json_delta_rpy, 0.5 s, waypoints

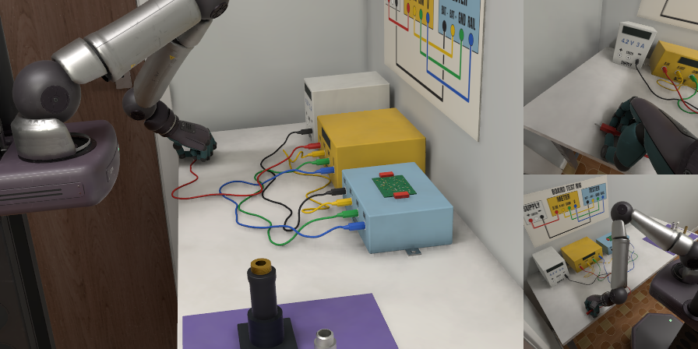R 301 415 -4, 0 42 -91, 100 0 0, 5, tips 18 31 106, 18 58 108, 6 44 74, -10 40 66, -21 39 60. Base. Camera 343 -1234 608, 6 92 -38, 99 -10 -7

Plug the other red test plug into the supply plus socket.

{"arm": {"position": {"x": -0.4, "y": 0.7, "z": 4.6}, "rotation": {"roll": 0.9, "pitch": 0.4, "yaw": -2.0}, "grip": 0.01, "thumb": {"thumb_x": 0.3, "thumb_y": 4.9, "thumb_z": -1.1}, "index": {"index_x": 1.2, "index_y": -4.6, "index_z": -1.8}, "middle": {"middle_x": 0.1, "middle_y": 0.1, "middle_z": -5.2}, "ring": {"ring_x": 0.0, "ring_y": 0.0, "ring_z": -4.7}, "little": {"little_x": 0.8, "little_y": 1.0, "little_z": -4.4}}, "base": {"forward": 0.4, "left": 0.1, "turn_left": 0.0}}
